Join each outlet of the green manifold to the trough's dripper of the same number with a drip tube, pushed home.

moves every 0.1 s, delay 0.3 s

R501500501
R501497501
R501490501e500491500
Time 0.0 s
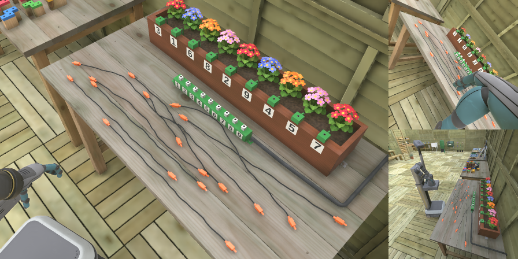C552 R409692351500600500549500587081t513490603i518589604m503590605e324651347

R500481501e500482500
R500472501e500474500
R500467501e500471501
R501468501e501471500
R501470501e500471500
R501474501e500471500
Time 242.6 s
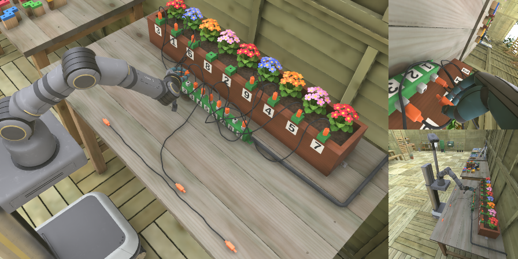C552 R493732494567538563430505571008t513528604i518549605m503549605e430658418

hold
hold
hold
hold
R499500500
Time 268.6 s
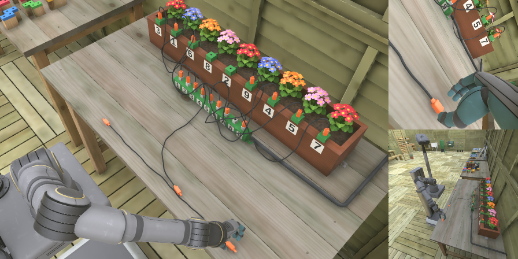C552 R528751340517597483573500568031t513516604i518560606m503560605e440659319

R500506501t500504500i500493500m500495500
Rt500504500i500493500m500495500
R499503500500499501500t500505500i500492499m500494500
Rt500505500i500492499m500494500
Rt500505500m500494500
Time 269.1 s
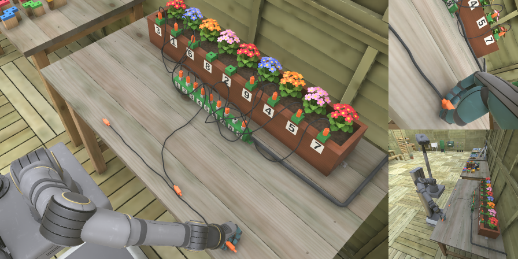C552 R528756341518597483573499569017t513522604i518551606m503553606e441662319

Rt500502499m500499499
Rt500508497i499491496m500498498
R499502500500501501500t501515495i499488495m500496497
R498494500501502502500t502518494i499486494m501495497
R498484502502505502500
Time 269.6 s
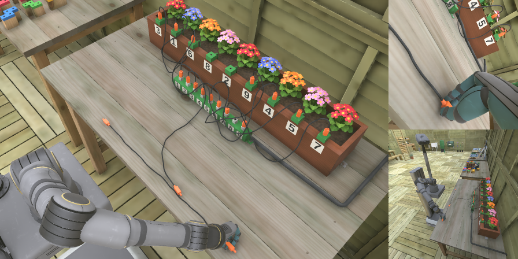C552 R528756341517597483572499569010t513524605i518547607m503547606e441663318

R497469506505510504500t502515496i499489496m501496499
R496456510508516505500t502512497i498491497m500497499
R495450516511520506500
R494450522512522506500m500496498
R493453529513522505500t503513496i498490496
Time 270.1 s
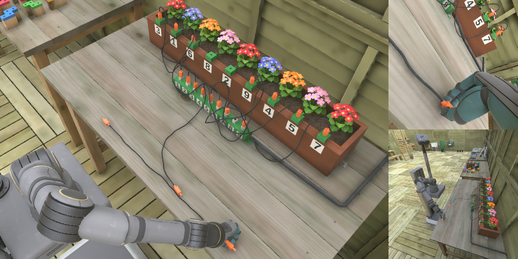C552 R527752341514598484575499566008t512525604i519545606m504547605e440659320

R493457534513522504500t503515495i498489495m500495498
R493463540513522502500t503517495i498488495
R494469544514522501500i499487495m500495498
R494475548514522500500
R494479551515522499500t502517494i500486494
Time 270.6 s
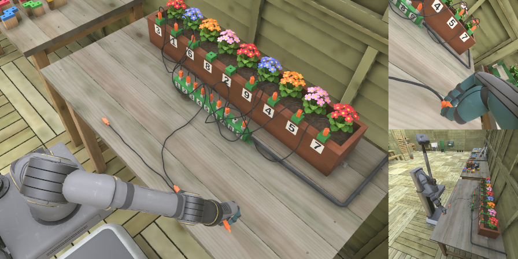C552 R524735349505600496590497544009t513525604i518545606m504547605e434644332

R494483552515522498500
R494487554515521497500t502514495i499488495m500496498
R495489554516521496500t502513496i498490496m500497498
R495492555516520495500t502512496
R496494555517519493500
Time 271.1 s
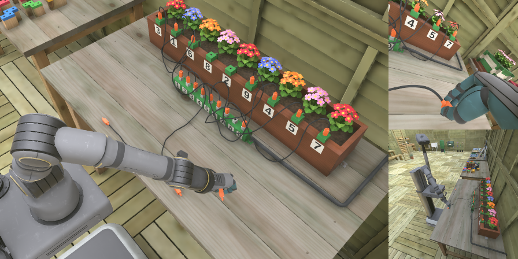C552 R521724368506599514599492514008t513525604i518545606m504547605e429635347

R497497555517519492500m500497499
R499501555517518492500
R500506555518517492500
R501511554518516491500
R502515554519515491500t502514496
